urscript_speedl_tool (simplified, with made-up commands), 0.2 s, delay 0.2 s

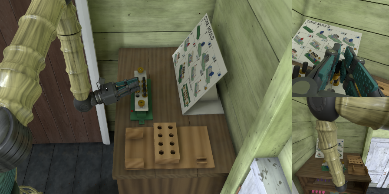R -47 885 873, 94 -21 26, 27 2 -96, 11. Base. Camera 1852, 0 74 67, 100 0 0

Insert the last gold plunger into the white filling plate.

speedl(in_tool([-0.015, 0.000, -0.005, 0.00, 0.00, 0.00]), a=5)
rq_move(238)
set_base([0.000, 0.000, 0.00])
